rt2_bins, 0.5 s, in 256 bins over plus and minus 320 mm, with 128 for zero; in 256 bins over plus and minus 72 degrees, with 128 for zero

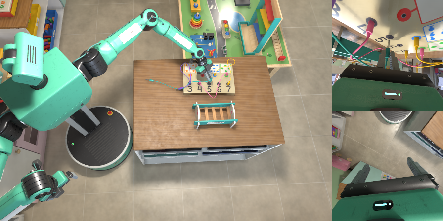R 458 -203 486, 0 0 -100, 0 100 0, 110. L 445 814 104, 70 -2 -71, 3 100 0, 12. Base. Camera 770 72 1491, -24 25 -94, 69 72 1

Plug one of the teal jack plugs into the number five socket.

0 128 128 128 128 128 128 0 127 127 123 129 128 128 254 128 128 128
